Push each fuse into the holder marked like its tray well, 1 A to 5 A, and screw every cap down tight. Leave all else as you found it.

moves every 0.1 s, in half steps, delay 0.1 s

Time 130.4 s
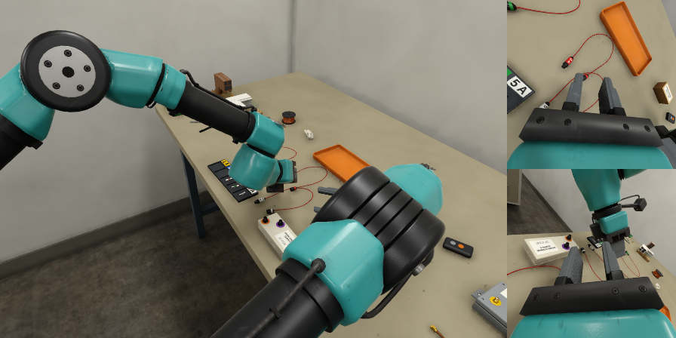C536 R529626393406500535525432569034 L517634425547561563588471462029

R491504521 L484518545530552520500
L485520543527548519500
L488516532519536514500
L493508520512522509500
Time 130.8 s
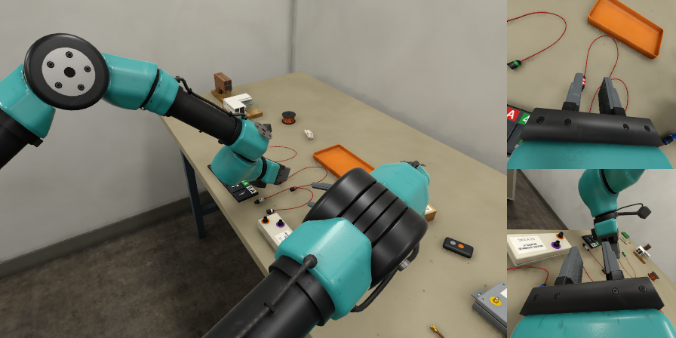C536 R528627397406500535525429566034 L513639436562557554567496426029

L498502508507510505500
hold
L500500500500500500500
hold
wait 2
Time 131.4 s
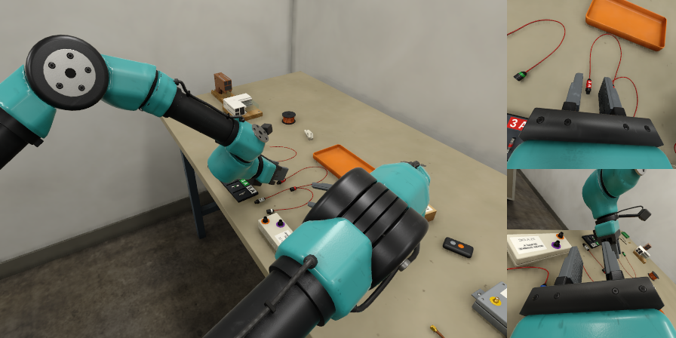C536 R528627397406500535525429566034 L513639437564556553564500423029

hold
R500498500
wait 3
L502506503500500500492
L505512504
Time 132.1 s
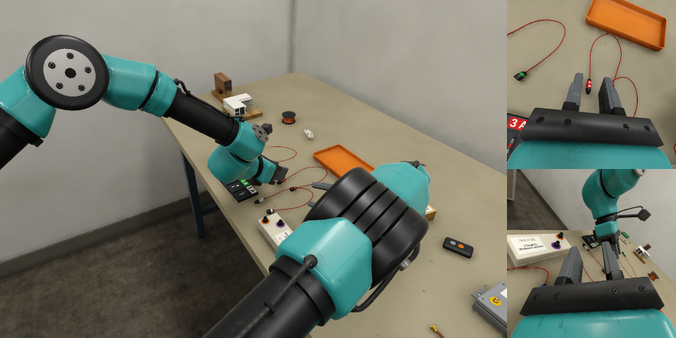C536 R528626397406500535525429566034 L513639437564556553564500423028

L507520505
L508524507
L506526506
L504522503
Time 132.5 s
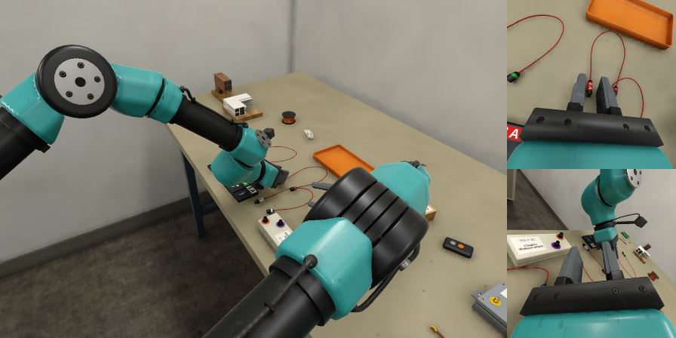C536 R528626397406500535525429566034 L514644438564557553564500423021

L501516502
L500510500
hold
hold
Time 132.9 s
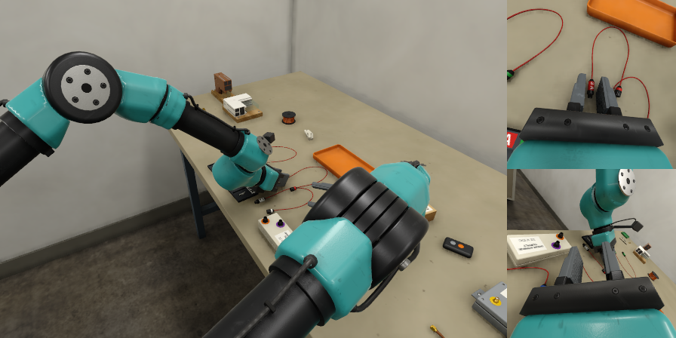C536 R528626397406500535525429566034 L514646439564556553564500423021

hold
L500502500500500500480
hold
hold
hold
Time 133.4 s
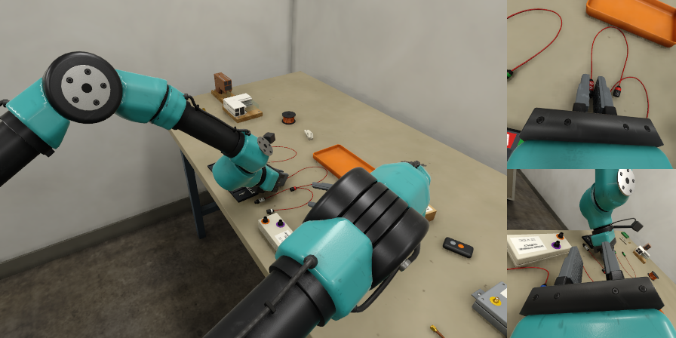C536 R528626397406500535525429566034 L514646438564556553564500423011

R500500500 L500502500
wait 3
L500496500
L499486498
L500470491506506503500
L503464480513514507500
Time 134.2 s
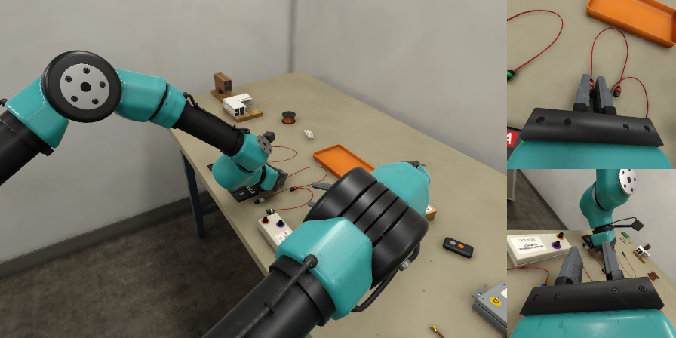C536 R528626397406500535525429566034 L514645438564556553564500423010

L503462464523526512500
L504464450532536516500
L506466437538542515500
L506470433540546514500
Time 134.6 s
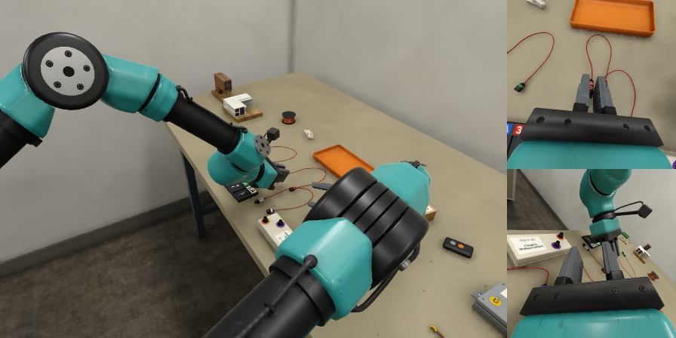C536 R528626397406500535525429566034 L515636429570553549544523413010

L507468427541550512500
L507468427539552508500
L507466423536556503500
L507468423534556499500
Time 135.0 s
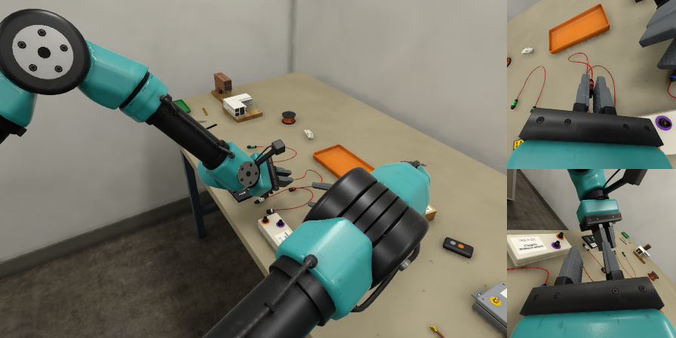C536 R528626397406500535525429566034 L516630415580547537511549413010

L509470426530552497500
L512474431525546495500
L516482447516534496500
L520492466510522497500
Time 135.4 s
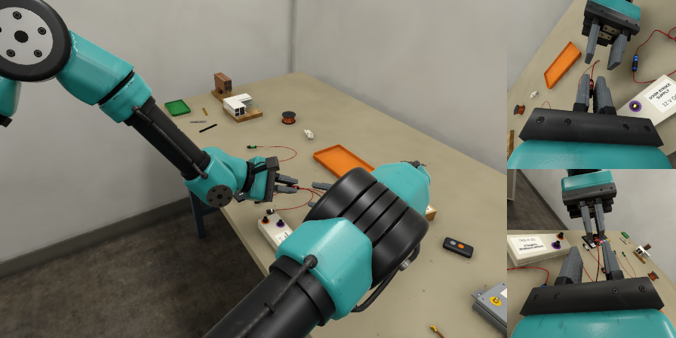C536 R528626397406500535525429566034 L518623399591540513481568429010

L520498482
L514502492
L508502498
hold
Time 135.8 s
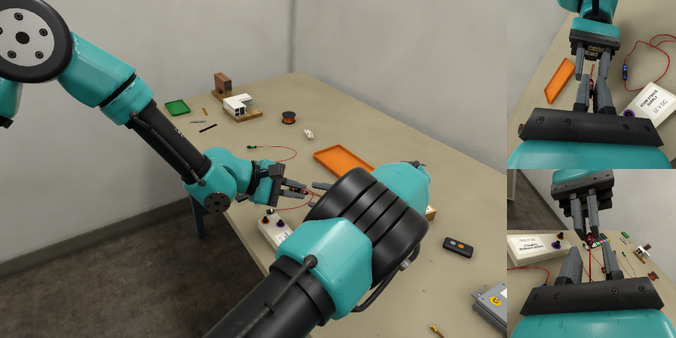C536 R528626397406500535525429566034 L522622394592538506475571434010

hold
hold
hold
hold
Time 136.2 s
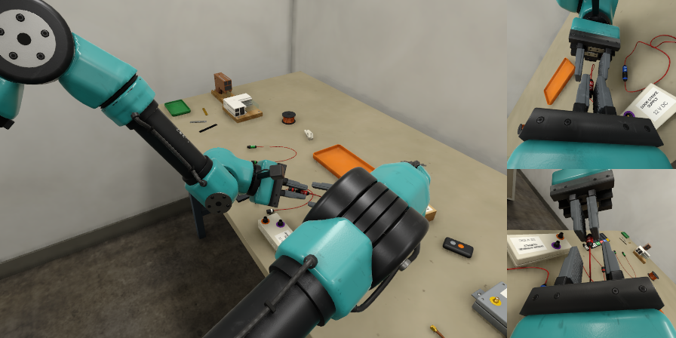C536 R528626397406500535525429566034 L523622394592538506475571434010

hold
R500500500500500500488
R497500499
R496500500
